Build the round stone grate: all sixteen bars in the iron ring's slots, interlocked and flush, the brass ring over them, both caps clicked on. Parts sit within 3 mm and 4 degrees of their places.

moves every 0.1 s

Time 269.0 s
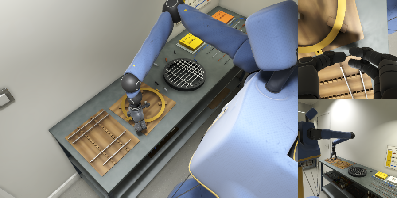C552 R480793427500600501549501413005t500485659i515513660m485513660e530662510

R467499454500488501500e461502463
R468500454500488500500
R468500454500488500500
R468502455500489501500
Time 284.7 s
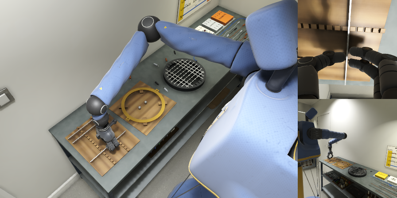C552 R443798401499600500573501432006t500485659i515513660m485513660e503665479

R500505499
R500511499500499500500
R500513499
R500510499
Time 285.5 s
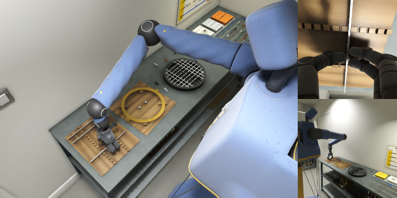C552 R442804401499600500574501433006t500485659i515513660m485513660e503670478

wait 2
Rt500505500i500495500m500495500
hold
Rt500505500i500494500m500495500
Rt500500499i500499500m500499500
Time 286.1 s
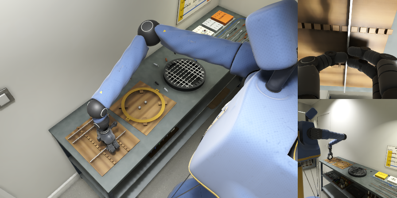C552 R442804401499600500574501433000t500489659i515510661m485510660e503670478

Rt500502498i500498498m500498498
hold
Rt500503499i500497498m500497499
Rm500497499
Rt500503498
Rt500504497i500496498
R501498499m500496498
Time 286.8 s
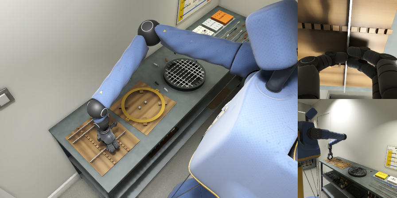C552 R442804401499600500574501433000t500489658i515509660m485509660e503670478

R501496499t500505497
R500492499
R500486499
R500481499t500507496i500495498m500494497
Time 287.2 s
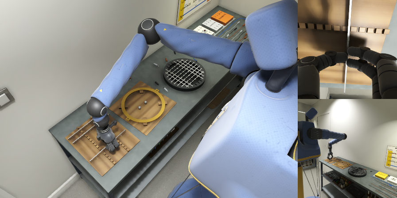C552 R442802401499600500574501433000t500489658i515509660m485509660e503668478

R501478499
R504478503500502500500
R509478510500504500500i500494497e508485514
R519481521500507499500e515486524
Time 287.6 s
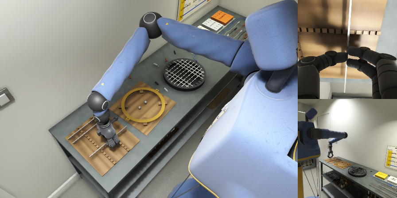C552 R445792404499600500571501430000t500489659i515509660m485509660e505663482

R528485532500510499500
R534490539500513500500
R536496541500514500500
R536498541500514499500
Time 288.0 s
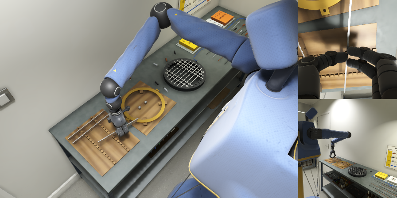C552 R459789421499600500557501418000t500489659i515509660m485509660e517660498

R536499541500514499500
R536498541500514499500
R536498541500514499500
R536498541500514499500
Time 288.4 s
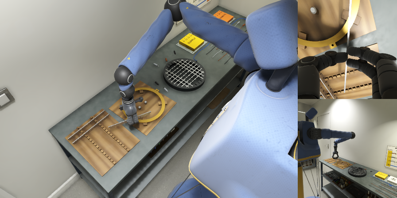C552 R474789439499600500539500408000t500489659i515509660m485509660e534661514

R535499541501514499500
R535499541501514499500
R535498541500514499500
R536498541500514499500
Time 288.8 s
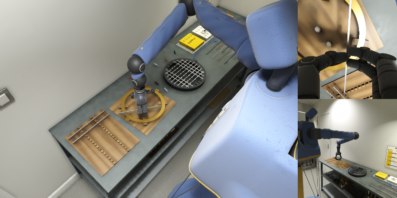C552 R488789457500600500520500402000t500489659i515509660m485509660e554662528

R536498541500514499500
R535499540500514499500
R535498541501514500500
R535498541501514500500
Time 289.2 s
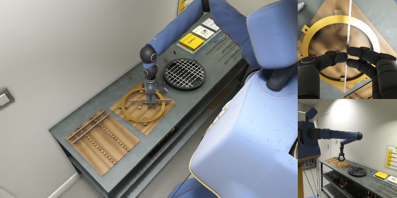C552 R503789475500600500499500400000t500489659i515509660m485509660e576663538

R535498541500514499500t500508495
R536498540500514499500
R536498540500514499500
R535498541501514500500
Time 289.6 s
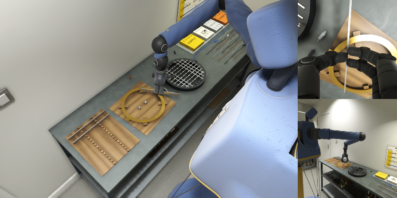C552 R518789492501600499479500402000t500489659i515509660m485509660e600663544

R535498541501514500500
R535498541500514499500
R535499541500514499500
R535499541501514500500
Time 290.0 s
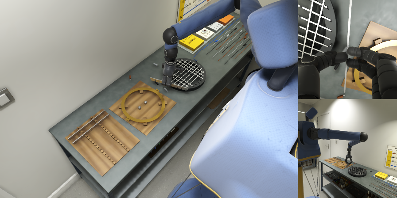C552 R533789510501600499460500408000t500489659i515509660m485509660e623664546

R535498541501514500500
R535498540500514499500
R535499540500514499500
R534502540501513500500
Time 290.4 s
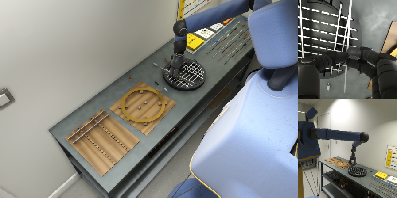C552 R548789528501600499442500418000t500489659i515509660m485509660e644664544

R532506537501512500500
R525511528501510500500
R513514516501506500500
R505511506t500508494i500495498
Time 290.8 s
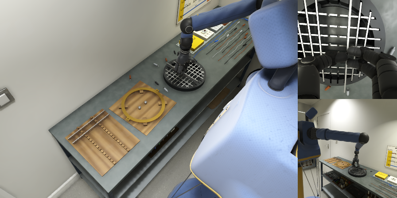C552 R557795539501600499433500426000t500489659i515509660m485509660e655667542

R501505500e489478504
hold
hold
hold
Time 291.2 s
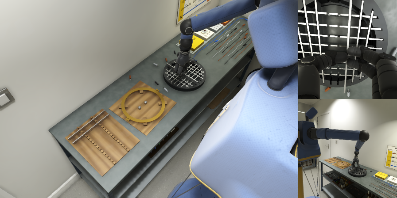C552 R557796539501600500433501426000t500489659i515509661m485509660e652661542

hold
hold
hold
R499497498
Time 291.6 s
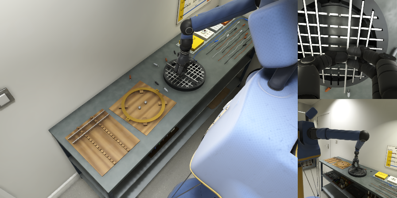C552 R557796539501600500433500426000t500489659i515509661m485509660e653661542

hold
hold
hold
R500499498499500499500
R500501498498500498500
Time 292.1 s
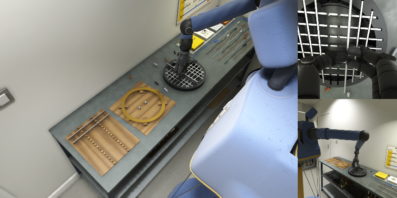C552 R557796539501600499433500426000t500489659i515509661m485509660e652661543

R499502498
R499503499
R500502499
R500501499
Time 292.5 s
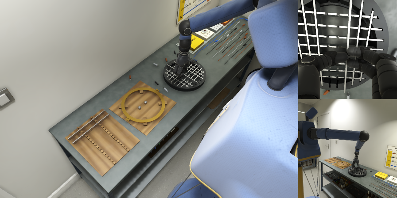C552 R556798539503600498433500426000t500489659i515509661m485509660e650661543

R500500499501500501500
R500501498502500502500
hold
hold
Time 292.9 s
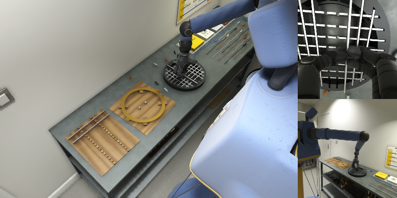C552 R556799539501600499433500426000t500489659i515509661m485509660e651662543

hold
R500503499501500500500
R501508498501501501500
R501509498
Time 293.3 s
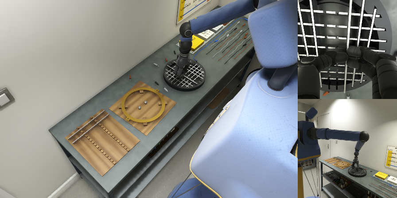C552 R556801539501600500433501426000t500489659i515509661m485509660e651663543

R501507499
R500508499
R500508499
Rt500508496i500494497
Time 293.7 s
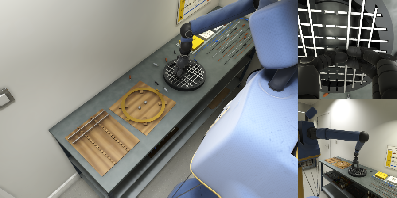C552 R556802539500600500432500426000t500489657i515508659m485509659e651664543

R501507499
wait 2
R501509498
R501511498
R501512499
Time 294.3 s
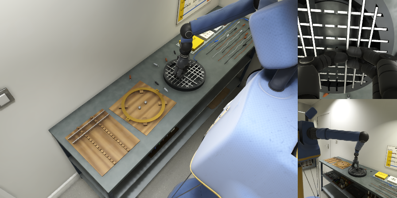C552 R556802539500600501432500426000t500488657i515509658m485509659e651664543

R501512499
hold
R501509498
R501503498
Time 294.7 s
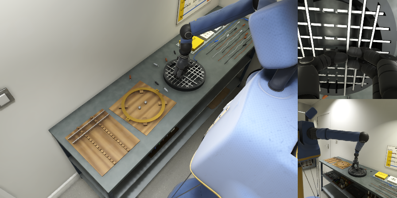C552 R556804539500600500432500426000t500488657i515509659m485509659e651665543

R501500498
R501499498
hold
hold
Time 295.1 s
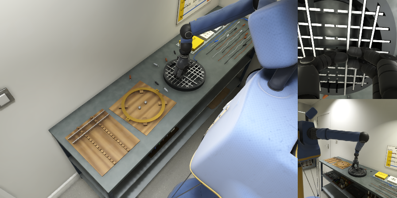C552 R556803539500600500432500426000t500489658i515510660m485510660e651665543

R501501498t500504499i500496499m500496499
Rt500500499i500499500m500499500
Rt500498500i500501500m500501500
Rt500498500i500502500m500502500
Rt500499500
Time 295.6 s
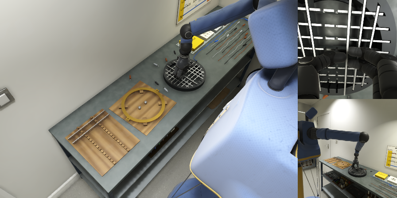C552 R556803539500600500432500426002t500486658i515510659m485510659e651665543

hold
R500495497m500502501
R498487496500499499500i500502501e498493501
R490478490501496500500i500501500e492489502
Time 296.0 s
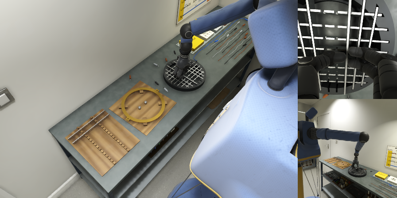C552 R556802538500600500433500426003t500486658i515512660m485512660e651663543

R477474481501493500500i500501500m500501500
R466477473500489500500i500501500
R459485468500487499500
R456492466500486499500t500500501e450496506
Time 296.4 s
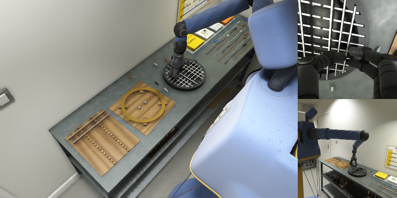C552 R544793529500600501444501417004t500486658i515513660m485513660e639660545

R454497465500486500500e446498504
R455498465500486500500e446500502
R456500464500486500500e447503499
R455498464500485500500e446503497
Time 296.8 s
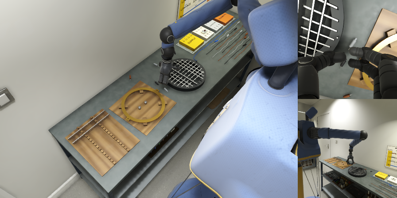C552 R525793514501600501462501408005t500486659i515513660m485513660e616659545

R455498465499485500500e447501495
R455497465499486501500e447500492
R455500465500486501500t500499500e447503490
R455500464500486500500e448504489
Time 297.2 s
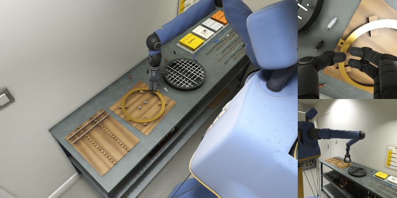C552 R508793502500600501479501402005t500486659i515513660m485513660e592659542

R455498464500486500500e447501486
R455498465500486501500
R455498465500485501500
R455499465500485501500e450502479
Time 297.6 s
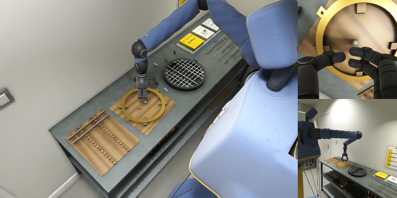C552 R487793486500600501503501400005t500485659i515513660m485513660e570660535

R455499465500486500500
R454498465500486501500
R455500464500486501500
R455498464500486501500e454501471
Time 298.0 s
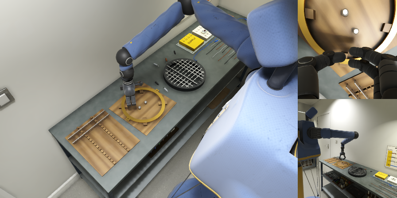C552 R467793471500600500523500403005t500485659i515513660m485513660e549660525

R455499465500486501500e454499468
R455498465501485501500
R456500464500485501500
R455500464500486501500
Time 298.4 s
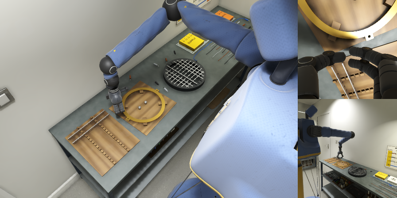C552 R449793456500600500544500410005t500485659i515513660m485513660e530660510

R454498466500486501500
R455499465501486501500e460500458
R455499465501486501500e461500456
R456501465500486501500e464503455
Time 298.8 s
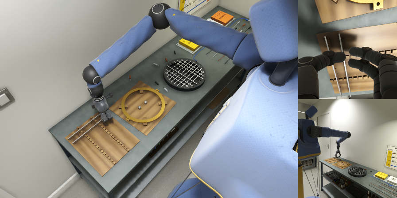C552 R432793444500600500559500419005t500485659i515513660m485513660e513660493

R458504467500487501500e467508455
R464507473500489501500e473508460
R477514480500492501500e481514471
R488509490501496501500e490511484
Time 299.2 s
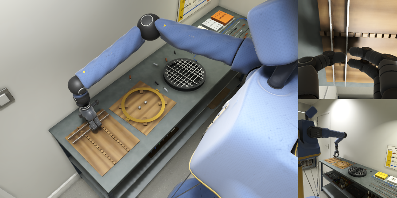C552 R415797431500600500573500431006t500485659i515513660m485513660e502663477

R495502496e496505493
hold
hold
hold
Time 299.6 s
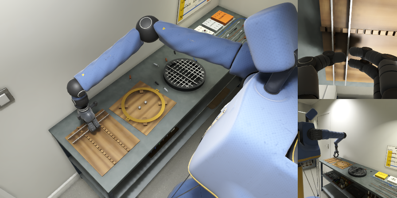C552 R413797430499600501574501432006t500485659i515513660m485513660e501663476

hold
hold
R501501499
R502501499
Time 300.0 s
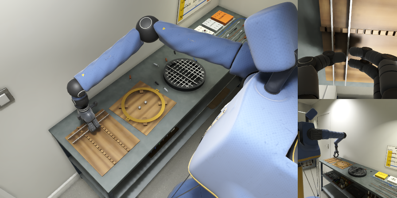C552 R413798430499600501574501432006t500485659i515513660m485513660e501664476

hold
hold
hold
R501503500
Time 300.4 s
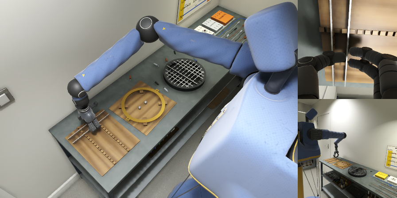C552 R414798430499600501574501432006t500485659i515513660m485513660e501664476

R501508500499499500500
R501511500
R500509499
R500507498
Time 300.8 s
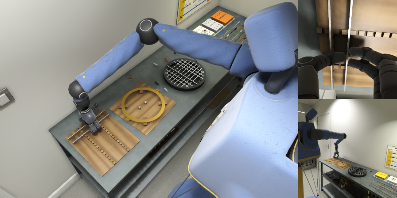C552 R414803430500600500574500433006t500485659i515513660m485513660e501667476

R500505498
R501503499
hold
hold
hold
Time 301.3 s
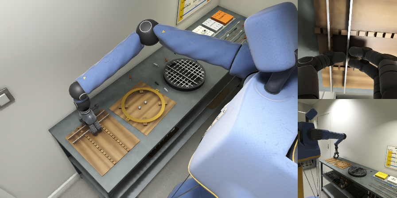C552 R414804430499600500574500433006t500485659i515513660m485513660e501668476

hold
hold
R500497499
hold
hold
R500499499
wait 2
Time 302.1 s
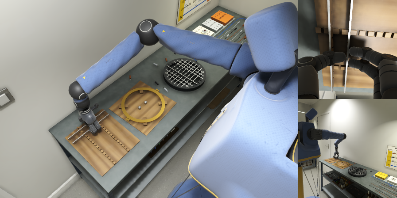C552 R414804430499600500574500433006t500485659i515513660m485513660e501668476

R501497499
R501494499
hold
R500498499501501500500
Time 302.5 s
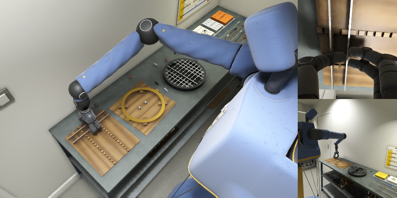C552 R414802431499600500574500433006t500485659i515513660m485513660e501667476

R500502499
R500504499
hold
hold
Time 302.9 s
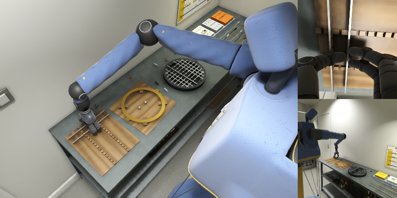C552 R414804431499600500574501432006t500485659i515513660m485513660e501668475

hold
hold
R500500499500499500500
hold
hold
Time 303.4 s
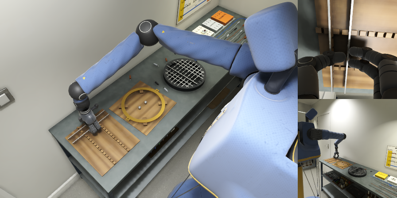C552 R413804431499600500574501433006t500485659i515513660m485513660e501668475

hold
Rt500505500i500496500m500496500
Ri500495500m500495500
Rt500505500
Rt500500499i500499500m500499500
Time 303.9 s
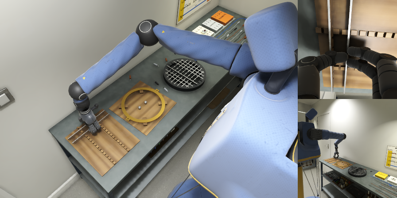C552 R414804431499600500574501433000t500489659i515509660m485509660e501668475

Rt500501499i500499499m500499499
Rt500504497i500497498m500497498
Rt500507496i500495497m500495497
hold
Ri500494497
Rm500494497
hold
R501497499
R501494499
